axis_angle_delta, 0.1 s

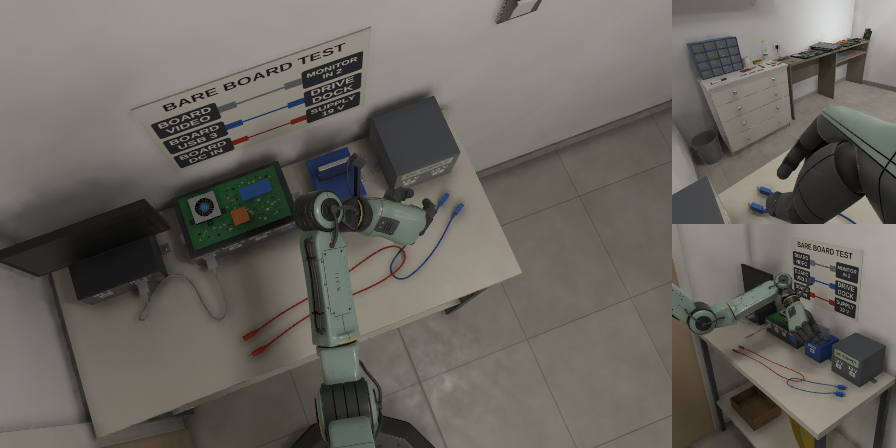R 672 -283 190, 42 -50 -76, -75 -66 1, 9, tips 19 36 149, 21 75 150, 8 53 89, -13 48 80. Camera 354 -27 1418, 25 -7 -97, -28 -96 0

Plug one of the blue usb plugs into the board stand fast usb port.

position: 0.1 -3.5 -0.8; rotation: -0.18 -0.20 -0.96 4.2; gripper: 1.0; thumb: 0.0 -0.1 0.0; index: 0.0 0.1 0.0; middle: 0.0 0.0 0.1; ring: 0.0 0.0 0.1
